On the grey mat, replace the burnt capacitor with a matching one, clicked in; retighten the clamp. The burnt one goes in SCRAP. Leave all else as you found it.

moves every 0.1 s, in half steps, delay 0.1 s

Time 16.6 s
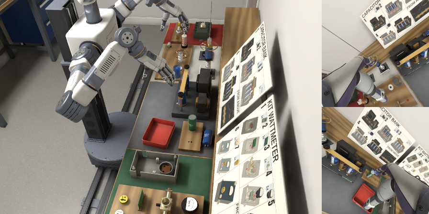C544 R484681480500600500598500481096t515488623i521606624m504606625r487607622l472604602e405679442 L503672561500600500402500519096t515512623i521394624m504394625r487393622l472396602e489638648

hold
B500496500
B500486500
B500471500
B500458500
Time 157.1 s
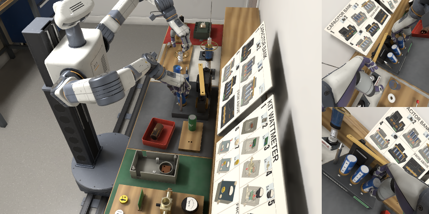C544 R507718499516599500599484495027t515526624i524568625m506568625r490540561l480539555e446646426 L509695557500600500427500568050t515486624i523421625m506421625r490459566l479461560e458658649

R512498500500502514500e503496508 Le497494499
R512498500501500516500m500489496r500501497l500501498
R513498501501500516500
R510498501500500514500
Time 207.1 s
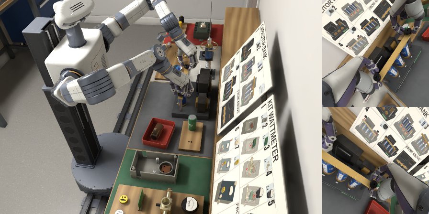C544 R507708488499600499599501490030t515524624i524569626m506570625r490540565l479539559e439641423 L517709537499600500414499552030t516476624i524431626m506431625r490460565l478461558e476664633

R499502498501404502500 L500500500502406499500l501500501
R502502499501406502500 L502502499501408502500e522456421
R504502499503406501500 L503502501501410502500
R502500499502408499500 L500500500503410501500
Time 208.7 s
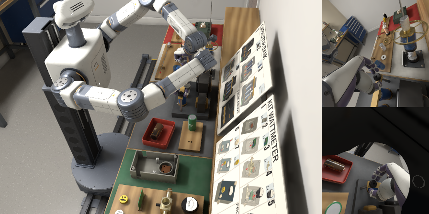C544 R507708488500600501415500552030t515524624i524569626m506570625r490540566l478539559e463674434 L517709537500600501548501412030t516476624i524431626m506431625r490460566l479461559e479639574

hold
L501500502
R500500500
Rt500504500i500494500m500495500 Lt499496500i500506500m500505500
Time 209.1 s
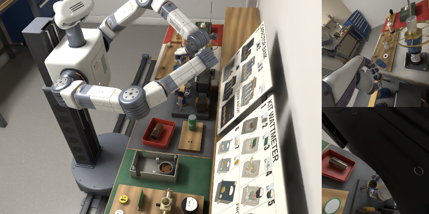C544 R507709488500600500412500547030t515524624i524569626m506570625r490540566l478539559e464674437 L517708537500600500553500415030t516476624i524431626m506431625r490460566l479461559e476636570

L500500500500502500500
Ri500494500m500495500 Lt500496500i500506500
R500500500499504498500t500503500i500494500m500495500 L500500500500504500500t500496500i500504500m500505500
R500500500500506500500t500503500i500494500m500495500 L500500500500506500500t500496500i500501499m500505500
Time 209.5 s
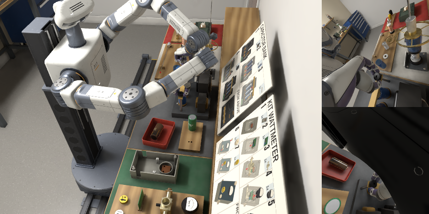C544 R507709488500600500412500548021t515528624i524564626m506564625r490540566l478539559e464673437 L517708537500600500553500415021t515472624i524436626m506435625r490460566l479461559e476636570

R502500499500506500500t500501500i499499499m500495500 L500500500500506500500t500496500m500502500e505506508
R502502499500508500500i499497499m500499500 L502502499500508500500t500496499i499505499m500501499r500500499e508508512
R502500499500514500500t501508498i499494498m500497498r500500499l501500499 L502502499500514500500t501490497i499509498m500504497r500500497l500500498
R502500499500528500500t502514496i499490497m500494496r500500497l501500497 L500500500500526500500t501489496m500505497
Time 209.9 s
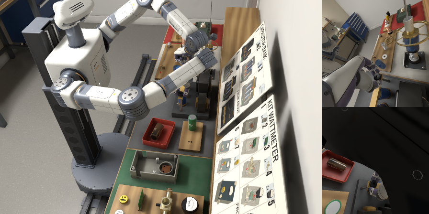C544 R507708488500600500415500552019t515528624i524562626m506562626r490540566l478539559e464674436 L517708537500600500548500412019t515470624i524437626m506437625r490460566l479461559e477637572

R502502499500564500500t502517495i498489496m500492496e469496449 L500500500500562500500m500506498r500500497l501500497
R502502499500602500500t502511497i498492497m500495498r500500497 L500502500500598500500r500500497e489480538
R499500498502622499500i498491498r500500497l501501497 L500500500500618500500r500500497l501500498
R500500500502626499500t503513496i498490497m500495498e420486407 L502500499500622500500t500487497i498508498r500500497l500500498e502496583
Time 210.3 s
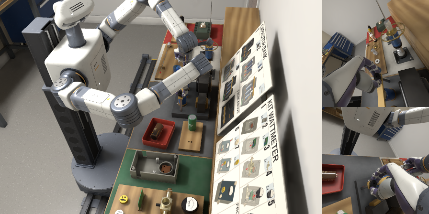C544 R507709487500600499451501587016t514530624i524561625m506561625r490540563l479539556e458673427 L516709537500600500501500400017t516470624i524438625m506438625r490460562l479461556e475634575

R502500499502626499500t504515496m500494498r500500497 L502500499500620500500t500486496m499506498r500500497l500500498
R502500499502622499500t504516496i498490497r500500497l500500498 L502500499499616498500t500485495i498509497l500500498
R500500500502610499500l500500498e435452459 L502500499499606498500m500506497r500499497l500499498
R500500500502600499500r500501497e445430481 L502500499500596500500l500499498
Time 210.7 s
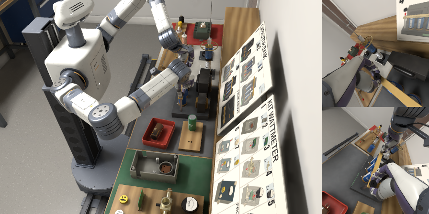C544 R507709487500600499533501594016t514530624i525561626m506561625r490540559l479540553e443669411 L517709537500600500427500431016t515469624i524438626m506438625r491460559l479460553e475633593

R500500500502594499500 L502500499500590500500
R500500500500592500500t504514496i498491497l500501499 L502500499500588500500
R500500500500592500500t504515495r500501499e485426529 L501500497500588500500r499499499l500499499e489534589
R500502500500594500500t504516495i497490496m499493497 L502500499500590500500
